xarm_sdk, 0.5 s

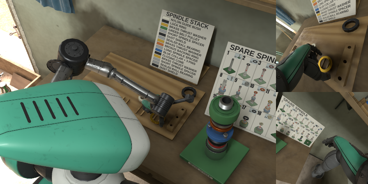R 467 -406 405, 2 0 -100, 100 3 2, 96, tips 15 -12 123, 21 106 124, 4 106 125, -13 107 122, -28 104 102. L 492 125 32, 1 2 -100, -59 -80 -2, 48, tips 15 -3 125, 15 -89 126, 6 -43 74, -10 -41 66, -21 -39 59. Base. Camera -149 -341 1050, 51 44 -74, 61 -79 -5
right.set_servo_cartesian([466.6, -406.4, 404.5, 178.8, 0.1, 91.8])
right.set_gripper_position(850)
right.move_thumb(14.9, -12.0, 123.1)
right.move_index(21.1, 105.6, 124.2)
right.move_middle(3.9, 106.3, 125.3)
right.move_ring(-12.5, 106.7, 121.6)
right.move_little(-28.1, 104.4, 102.2)
left.set_servo_cartesian([492.1, 124.9, 32.4, -178.8, 0.1, -36.4])
left.set_gripper_position(426)
left.move_thumb(15.2, -2.8, 124.6)
left.move_index(15.2, -88.5, 125.6)
left.move_middle(5.9, -43.2, 74.4)
left.move_ring(-9.9, -40.5, 65.8)
left.move_little(-21.3, -38.9, 59.4)
base.move(0.0, 0.0, 0.0)

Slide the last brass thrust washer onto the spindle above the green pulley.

right.set_servo_cartesian([466.3, -406.5, 404.7, 178.8, 0.1, 91.8])
left.set_servo_cartesian([492.6, 125.1, 24.4, -178.8, 0.1, -36.4])
left.set_gripper_position(411)
left.move_thumb(15.2, -4.7, 125.0)
left.move_index(15.5, -88.3, 125.7)
left.move_middle(5.9, -43.1, 73.8)
left.move_ring(-9.9, -40.3, 66.5)
left.move_little(-21.3, -38.9, 60.1)
base.move(0.0, -0.1, 0.0)
